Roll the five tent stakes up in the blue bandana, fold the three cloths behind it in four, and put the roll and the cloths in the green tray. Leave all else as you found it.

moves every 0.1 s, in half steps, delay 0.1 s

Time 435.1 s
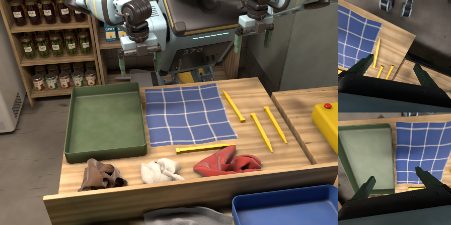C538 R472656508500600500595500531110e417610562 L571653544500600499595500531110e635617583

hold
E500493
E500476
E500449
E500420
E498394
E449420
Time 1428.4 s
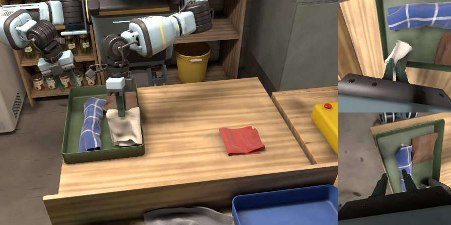C538 R408672509524597503596476513040e329622547 L458670470504596471517528595008e519616530

L487512524496504497500
L480512528494500499500
L478512531496500499500e497490504
L480512532496500499500
R500500500 L482512530496500499500
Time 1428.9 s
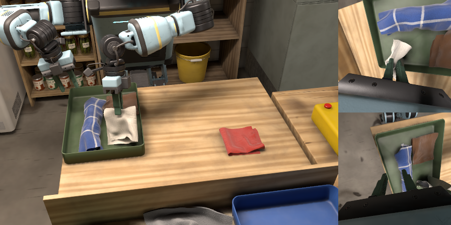C538 R408672509524597503596476513040e329622547 L453674478505594467519531593008e519614531

L486516530494496501500
L492520531494490503500
L498522530494488503500
L498520530496488503500
L499516524496492503500
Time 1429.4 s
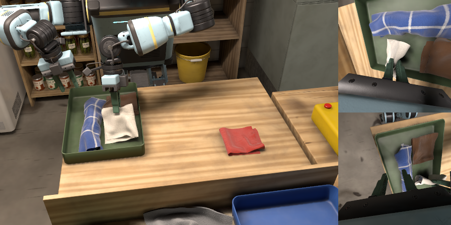C538 R408672509524597503596476513040e329622547 L451679485505593463512537592008e519614531

L498512514498496502500
L494510513498498502500e502508498
Re500500500 L483512520498504500500e506572485
L488508516498502500500e515646478
L510504501498490502500e516654488
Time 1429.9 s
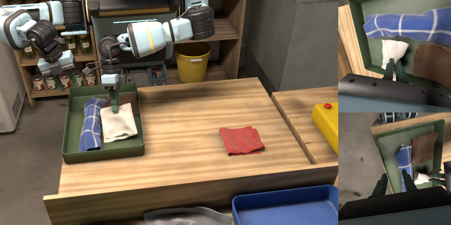C538 R408672509524597503596476513040e329622547 L448682491504592460510539591008e521630528

L519502492e510590499
L510500497498496500500e504530503
L502500500
hold
hold
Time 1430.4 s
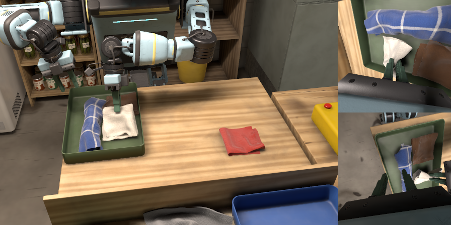C538 R408672509524597503596476513040e329621547 L451682490506591459506540591008e523641528

hold
hold
hold
L500508512502496502500
L501516524501492504500
L502520527501492504500e501554506
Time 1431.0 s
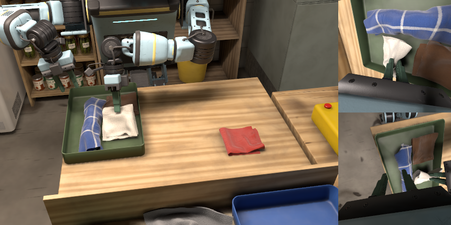C538 R408672509524597503596476513040e329621547 L451684492505592460503540592008e523643528

L503520525501492504500e495574509
L502522518502494502500e492566511
L502520514502496500500e495546509
L500520512504496501500e497534510
L501520510504496503500e497530508
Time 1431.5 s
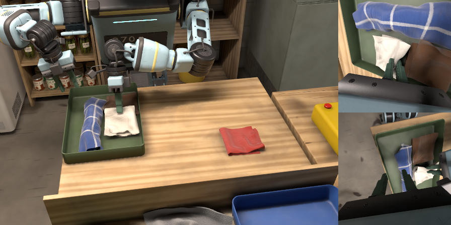C538 R408672509524597503596476513040e329622547 L451689497505592462497538592008e522658531

L501520508e499528508
L501520508502498500500e499526508
L501510506502498500500e499516506
hold
hold
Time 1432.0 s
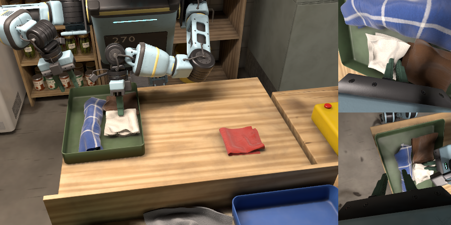C538 R408672509524597503596476513040e329622547 L451693499505593464495536593008e522663532

hold
hold
L500500502500500500510
L499500504500500500514
L499498506
L499496506
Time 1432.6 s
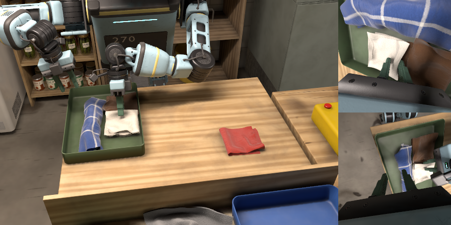C538 R408672509524597503596476513040e329622547 L451693500505593464495536593022e522663532

L497492506e496508503
L497490506500500500506e494510503
L499486508e494506501
L501482508e496500499
L501474510504502501500
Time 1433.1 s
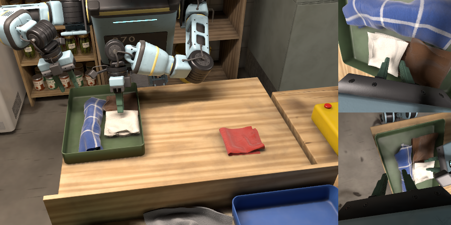C538 R408672509524597503596476513040e329622547 L451690502505593464495536593028e520665532

L501470510510504499500
L501466508512504500500
L505464505512506500506
L514464500512512500500e509472491
L523466495512518498507e521466491
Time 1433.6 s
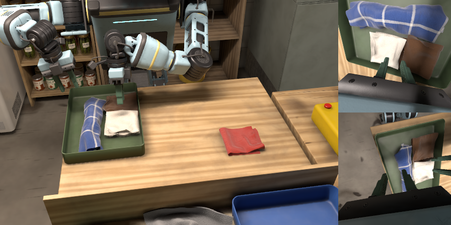C538 R408672509524597503596476513040e329622547 L452681504503596474501526597034e520660531

L527468492512520498500e528458490
L530468488512520498505e534452490
L532468488512522498500e533452492
L530470490512520498500e531452494
L519482494508512497500e519468496
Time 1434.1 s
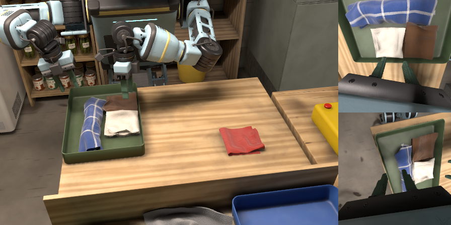C538 R408672509524597503596476513040e329621547 L460673501502599484519516597044e527650529

hold
L500500500500500500500
hold
L504500497500502500500
L532500488502512498500e532480502
L560500478504522497503e562462506
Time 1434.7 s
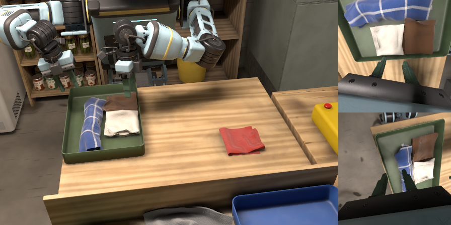C538 R408672509524597503596476513040e329622547 L462671501502599486523513597044e529646529

L574500472506528497500e569452509
L576502472508530497500e571454516
L576500472508530497500e564456519
L575500470508528497504e550466517
L575502470506528497500
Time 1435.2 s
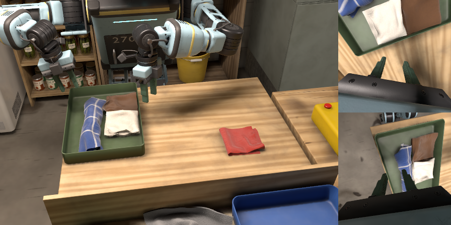C538 R408671509524597503596476513040e329621547 L480671494502600492546506589047e546634532

L574500472506530497500
L574500472506530497500
L574500472506528497503
L574502472506528497500
L572506473506530497500
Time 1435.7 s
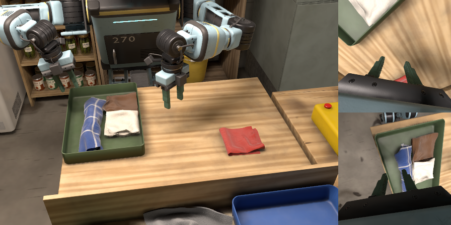C538 R408672509524597503596476513040e329622547 L501671486503600498568499573054e557633536

L566512475504528497500
L560518476502526498500
L554524475500524500500
L554526477500524500500e519504511
L551526479502524500500
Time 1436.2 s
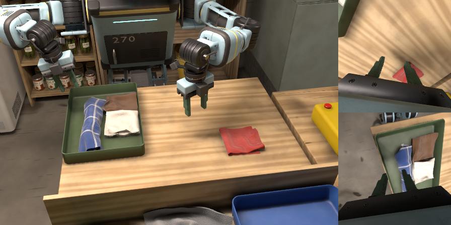C538 R408672509524597503596476513040e329622547 L518675479505600500584496554054e562635539

L551524479502524502500
L552526477500524502500
L552526477500524500500
L552526477500524500500
L552526477500526500500
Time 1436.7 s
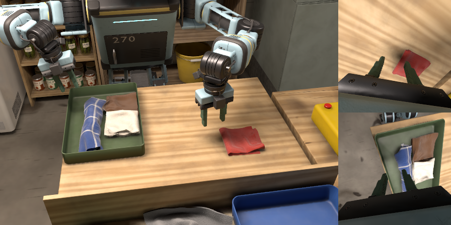C538 R408672509524597503596476513040e329622547 L534682472504600501595496531054e566638541

L553526479500526500500
L549524480500522500500
L530516488500514500500
L509504495
hold
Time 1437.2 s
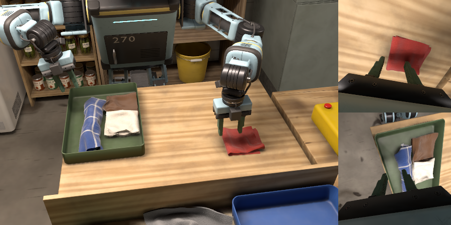C538 R408672509524597503596476513040e329622547 L545688468503600500599497513054e566640541

hold
L502516502
L503532504
L503538504
L503532504e507508507
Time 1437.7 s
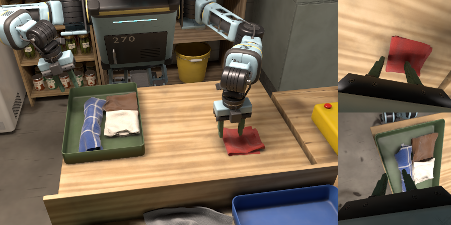C538 R408672509524597503596476513040e329622547 L546692468504600500599496513054e567642542

L501528504
L500522502
L500520500
L500518500
hold
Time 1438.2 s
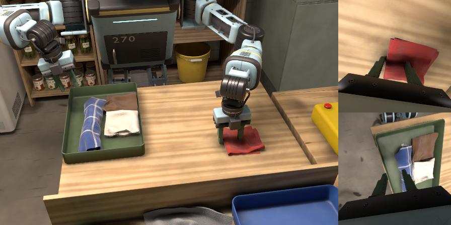C538 R408672509524597503596476513040e329622547 L546699469504600500599496513054e567644542

L500504500
hold
hold
L502504500502500502496
L502504500502500502492
L502506500
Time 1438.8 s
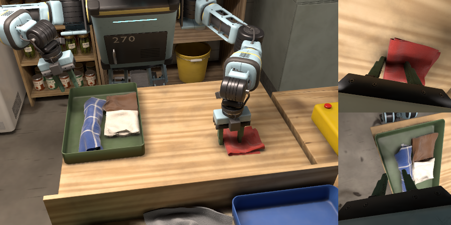C538 R408672509524597503596476513040e329622547 L546699469504600500599496513050e567644542

L502506500500500500494
hold
L500506502500500502496
L502506502
L502506500500500502496
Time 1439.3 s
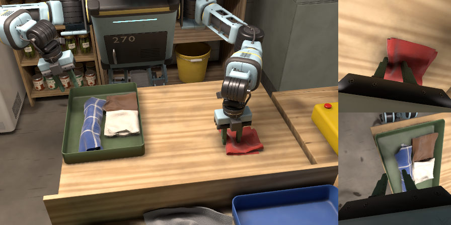C538 R408672509524597503596476513040e329622547 L547699469504600500599496513037e568644542

L502506500
L502506502502500500495
L504506503
L504506501500500500496
hold
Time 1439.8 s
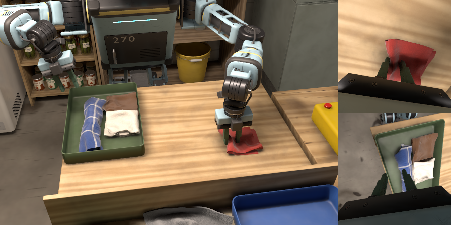C538 R408672509524597503596476513040e329622547 L548699469504600500599496513024e568644543

L502508502502500502495
L504508503
L504508501500500500496
L504508503500500500500
L504508503502500500495
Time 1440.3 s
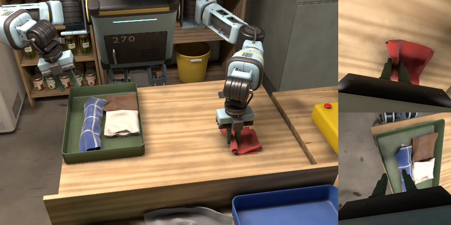C538 R408672509524597503596476513040e329622547 L548699469504600500599496513016e568644543

hold
L504508501500500500493
L508508501
L510508501502500500494
L510508501502500500494
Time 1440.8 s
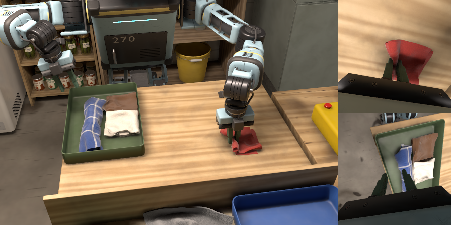C538 R408672509524597503596476513040e329622547 L549699469503600500599497513010e568644543

L508508503500500500495
L506508503500498500495
L504508503502498500495
hold
hold
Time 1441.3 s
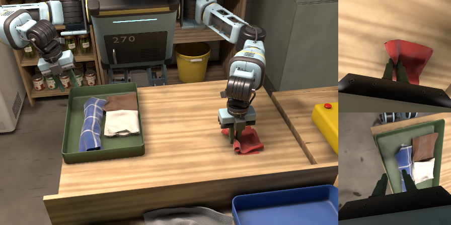C538 R408672509524597503596476513040e329622547 L550699469503600500599497513010e569644543

L502494500
L502482500
L500470500
L498468500
L498480500
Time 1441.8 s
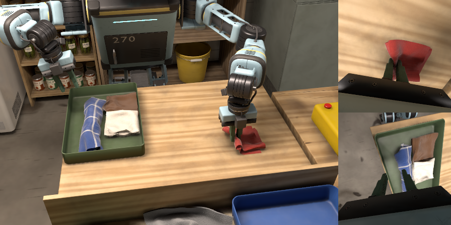C538 R408672509524597503596476513040e329622547 L550695469503600500599497513009e569642543

L498494500
hold
hold
L498482500501502496500
L496464501501504494500
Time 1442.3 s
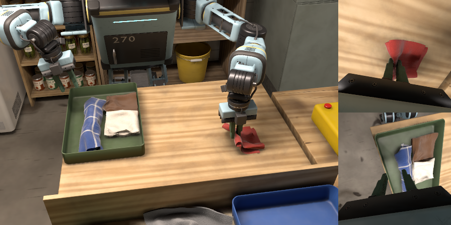C538 R408672509524597503596476513040e329622547 L550693469503600501599497513009e569642543

L494454501501504494500
L494456501501502494500
L492456501501502494500e493470495
L490456501501504494500
L484452500501510494500
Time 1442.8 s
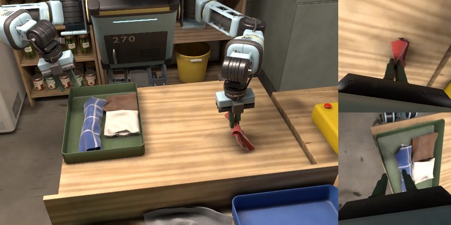C538 R408672509524597503596476513040e329621547 L547679469510600501599490510006e567634541

L478452501499516494500
L473450502499518494500
L473450502499518494500
L471450502497520494500
L473454502497518494500
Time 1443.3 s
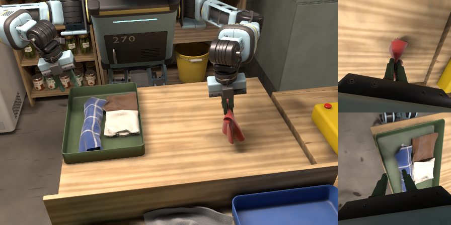C538 R408672509524597503596476513040e329621547 L540666470515599497599484493006e564628540

L484472502499510496500
hold
hold
hold
L500500500
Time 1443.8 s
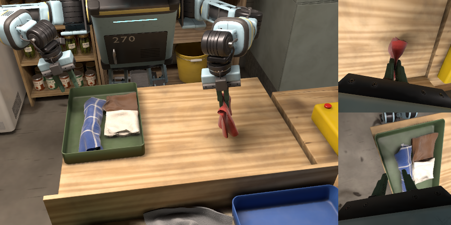C538 R408672509524597503596476513040e329621547 L538662470517598496598482489006e563626540

hold
hold
hold
hold
L468496498498516500500
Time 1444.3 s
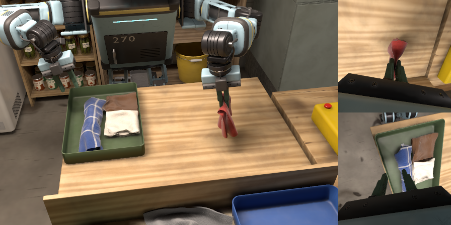C538 R408672509524597503596476513040e329621547 L538662470517598496598483489006e563626540

L436492495498530498500e475486489
L422490494496536497500
L424488494496536497500
L426490496496536497500
L426490496496534497500
